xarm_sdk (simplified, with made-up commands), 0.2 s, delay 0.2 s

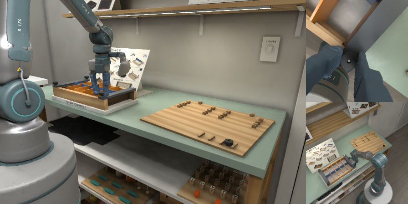R 407 -65 99, 0 0 -100, 13 -99 0, 27. Base. Camera -398 -600 359, 89 34 -30, 35 -94 1
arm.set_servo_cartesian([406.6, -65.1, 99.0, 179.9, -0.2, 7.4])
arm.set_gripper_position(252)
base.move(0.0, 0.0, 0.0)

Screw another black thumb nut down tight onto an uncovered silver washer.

arm.set_servo_cartesian([405.3, -65.4, 98.9, 180.0, 0.1, 5.6])
arm.set_gripper_position(0)
base.move(-0.1, 0.1, 0.0)
